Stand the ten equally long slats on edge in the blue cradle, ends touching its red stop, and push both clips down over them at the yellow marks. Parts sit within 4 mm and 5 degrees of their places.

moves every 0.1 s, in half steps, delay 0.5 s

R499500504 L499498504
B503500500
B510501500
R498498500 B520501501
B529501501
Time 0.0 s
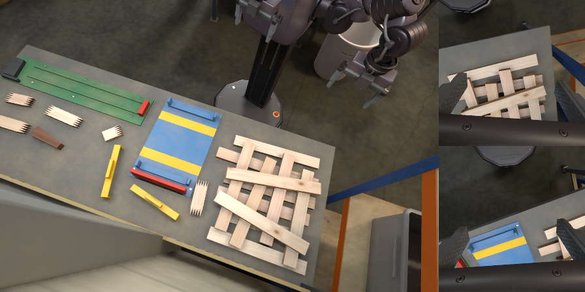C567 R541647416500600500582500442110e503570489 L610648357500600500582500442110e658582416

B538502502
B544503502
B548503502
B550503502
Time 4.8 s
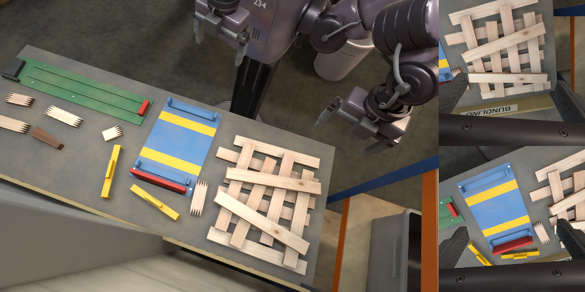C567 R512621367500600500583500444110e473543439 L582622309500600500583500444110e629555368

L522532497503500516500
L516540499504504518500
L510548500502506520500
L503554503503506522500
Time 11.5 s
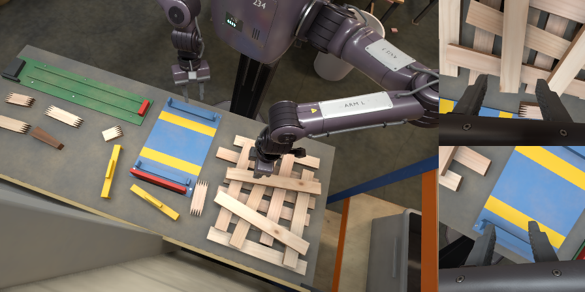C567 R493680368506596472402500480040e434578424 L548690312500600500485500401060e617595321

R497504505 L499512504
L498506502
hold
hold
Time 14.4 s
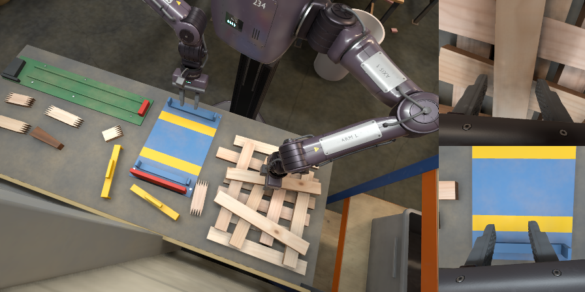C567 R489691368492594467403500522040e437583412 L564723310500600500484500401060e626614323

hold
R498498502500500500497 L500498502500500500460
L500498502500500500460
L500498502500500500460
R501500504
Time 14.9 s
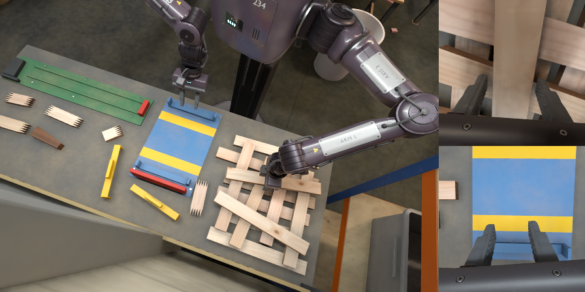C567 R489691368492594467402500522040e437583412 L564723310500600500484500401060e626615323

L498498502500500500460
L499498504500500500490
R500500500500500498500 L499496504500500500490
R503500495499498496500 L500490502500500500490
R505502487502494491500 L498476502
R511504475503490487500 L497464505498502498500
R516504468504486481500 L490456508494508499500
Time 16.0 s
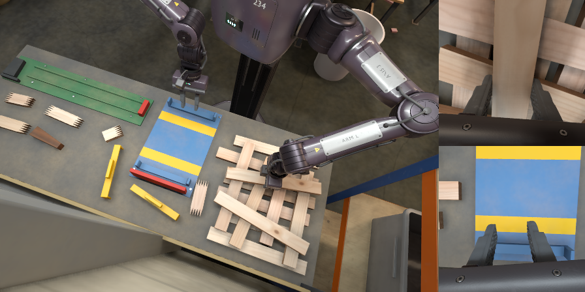C567 R490691367495594467402502521037e436584414 L564722310500600500484500401044e627614323

R518502457507484476500 L433472533474548514500
R519502457507484474500 L432482535475548516500e481496490
R520504459509486476500e512522469 L430492535476548520500e486498491
R518504457509486476500 L428494536478548521500e496508499
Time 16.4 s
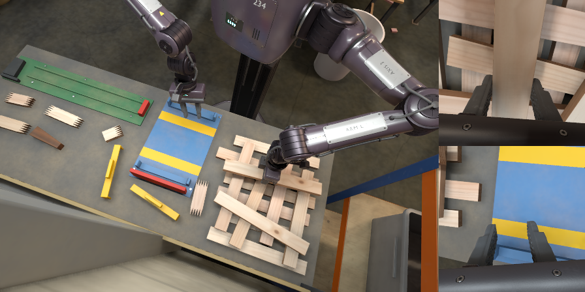C567 R493692359513595472402516511037e431590417 L560713311498600494476494403044e627612324

R518502457509486476500 L428494538480548523500e504516501
R516502460511486475500 L427496540483548526500
R516502460511488477500 L427494540485548528500e519530512
R516502460511488477500 L431492539487546527500e516530509
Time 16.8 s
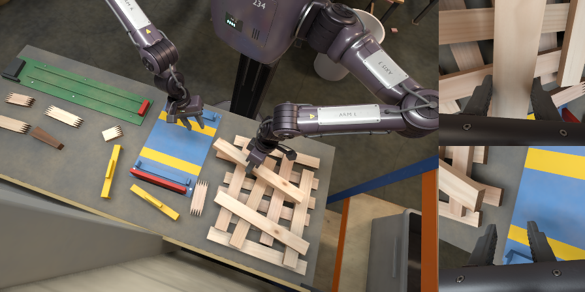C567 R497694347536591482407537499037e431596414 L544705318483596477442471423044e624611322

R516502460510490478500 L433494539489544527500
R513504466508492482500 L444494534493538524500
R514506479507494486500 L457494528496530519500
R516510490504496491500 L473496518499518513500
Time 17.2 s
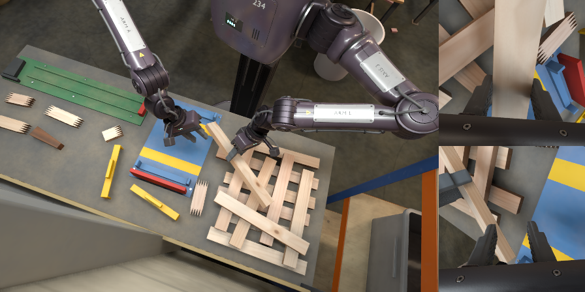C567 R501695337554584494416554493037e435601405 L528705326458587474426450455044e624614322

R518514498 L488496511499508506500
R517514503
R511510506500500500500 L499498504
R505504505
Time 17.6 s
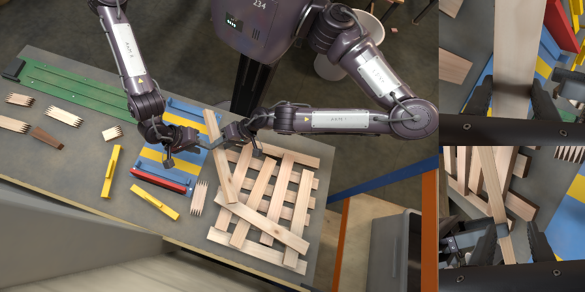C567 R504695329566575504426566491037e443608396 L515704334437576484426435481044e625619323

hold
hold
L500498502
hold
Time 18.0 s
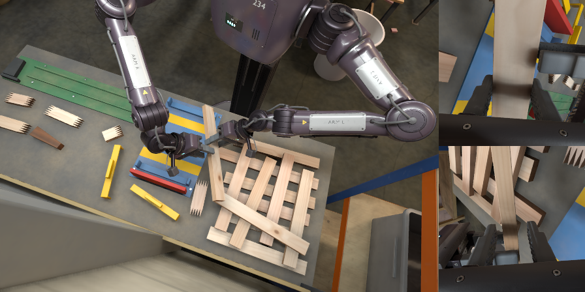C567 R508698326570571509430571491037e446612392 L510703337430571491430429491044e625620322

hold
R498500502500500500463
hold
hold
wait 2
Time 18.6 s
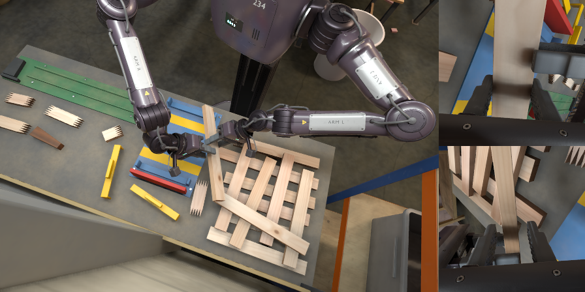C567 R509699326570571509430571492037e446612392 L510703337430571491430429491044e624620322

hold
L500498502498500500518
hold
hold
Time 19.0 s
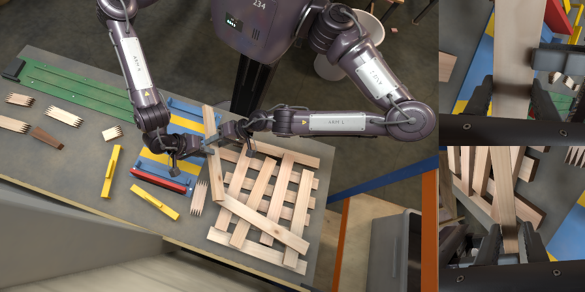C567 R509699326570571509430571492021e447612392 L510703337430571491430429491044e624620322

R499498504
hold
L501498504
L501498504
L505494503
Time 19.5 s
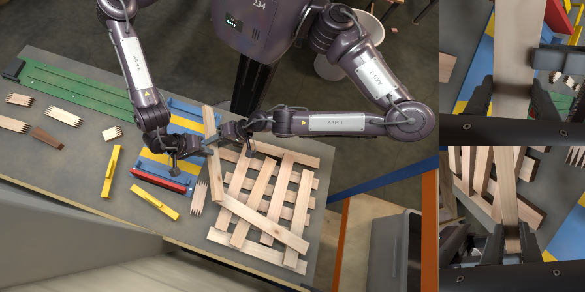C567 R509699326570571509430571492019e447612392 L509704336430571491430429491047e624620322

R499498504 L509490502
R491498508498502502500 L520484496501496496500
R481500514498506509500 L529480484502490491500
R460502525499510516500 L535480462503480483500
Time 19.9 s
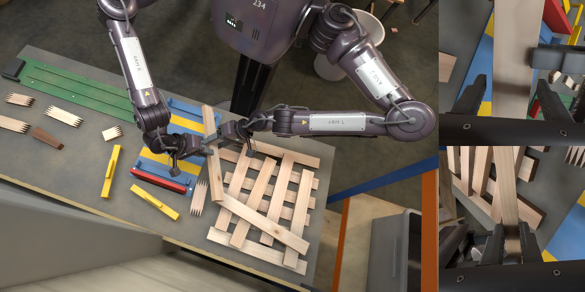C567 R509699326570571509429570492019e447612392 L510703337430571491430429491062e624620322

R444504534499514525500 L539484443505472476497
R427506542498518531500 L539492422510464469500e470468482
R420506546499520535500 L538500410513458465500e446464467
R416506548502520536500 L535504407515456464500
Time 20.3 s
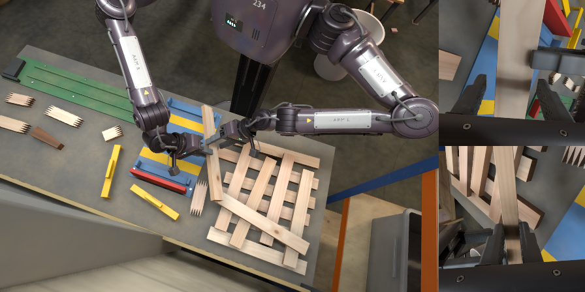C567 R508700327569572507428569492019e446612393 L513701335432572490429431489062e627619324

R417508550504520536500 L536504409517456466500
R419506550506520536500e491464524 L535504413520456467500
R417506552506520536500 L533504415522456471500
R419504550507520535500e490486521 L532504420525456474500
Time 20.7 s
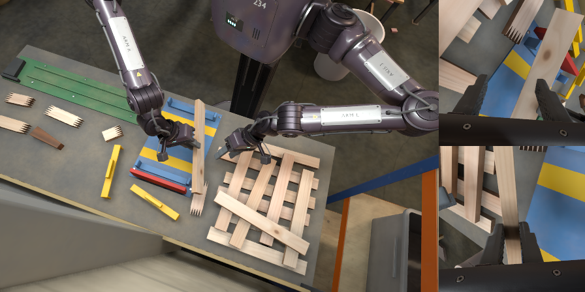C567 R494701334553585499415553501019e439605400 L522698321450584481422446468059e628614324

R423502549509520533500e489500517 L531502424526460476500
R437502540508516527500e497496507 L524502440521468481500
R455500530506512519500 L516500458516476486500
R476498520504506511500 L511498477509486492500
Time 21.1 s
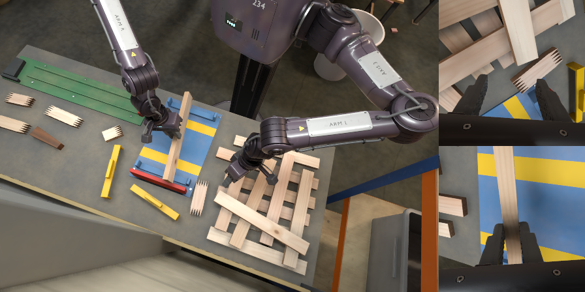C567 R478703343530595495406530514019e434597409 L528700303476595481426469440059e616609318

R490498510501502506500 L506498491503494497500
hold
hold
R500498502
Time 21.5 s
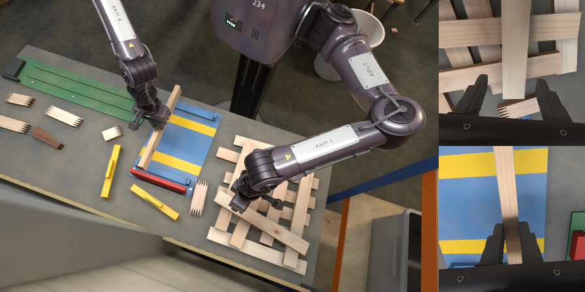C567 R461704353505600497405506529019e432595413 L535701286496600495444494417059e603607314

hold
hold
R501502504 L506502501
R501506504 L515510495
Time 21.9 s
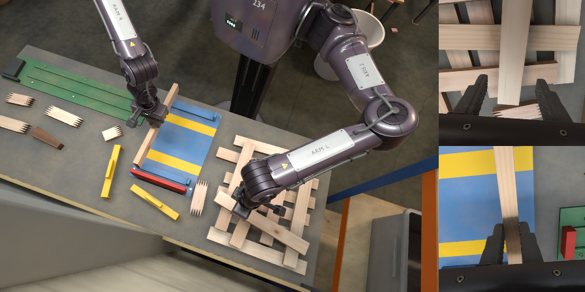C567 R458704356499600499405500532019e432594413 L536701283500600500450500413059e599607313

R500512502 L532520485
R502518502 L542530479
R502524502e498526490 L548542475
R500528502e494538493 L546550476
R497530505 L534554485
R495530505 L519550492
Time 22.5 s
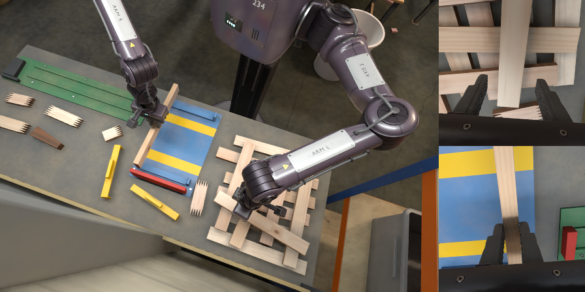C567 R458705356500600499405500532019e432594413 L538702282500600500450500413059e600608313

R493526504 L510542498498500500500e485512497
R490520500 L502534502e483512497
R491514498 L498522502
R493508495 L499512504
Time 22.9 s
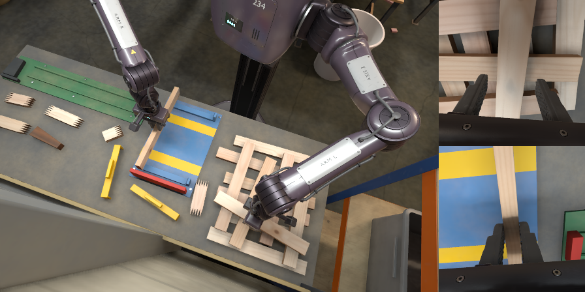C567 R458711355500600499405500532019e431599412 L547711276500600500450500413059e604612314

R493504495 L501504504
R495502497502500500500
hold
hold
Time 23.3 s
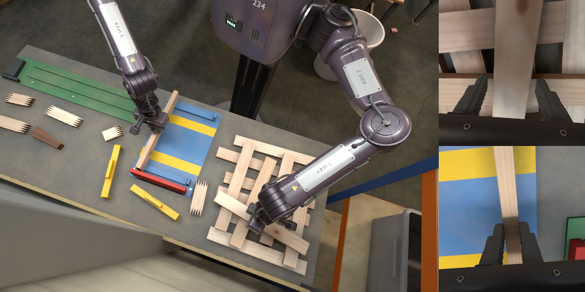C567 R457717355500600499405500532019e431603411 L550721274500600500450500413059e603615313

hold
hold
hold
L498498500
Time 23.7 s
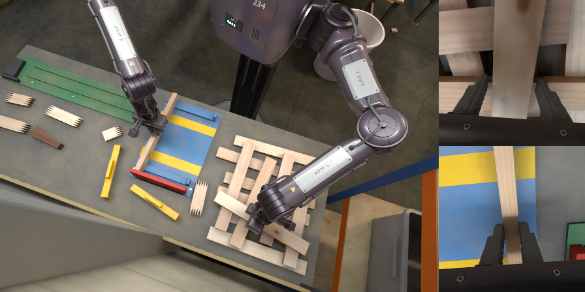C567 R456719354500600499405500532019e431605410 L550723275500600500450499413059e602616313

hold
hold
hold
R498500502500500500500
hold
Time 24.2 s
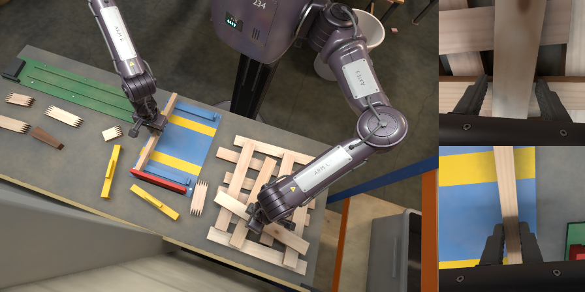C567 R456719354500600500405500532019e431605410 L550723275500600500450499413059e602616313

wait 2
R498500502500500500510 L500496502500500500460
R498500502500500500508 L500498502500500500460
L500498502500500500460
hold
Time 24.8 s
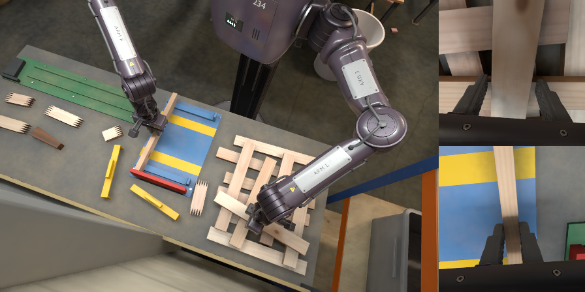C567 R456719354500600500405500532019e431605410 L550723274500600500450500413059e602616313

L498498502500500500460
L499498504500500500490
R500494502 L501496504500500500490
R500484502 L501490504500500500490
R500468500 L499480504
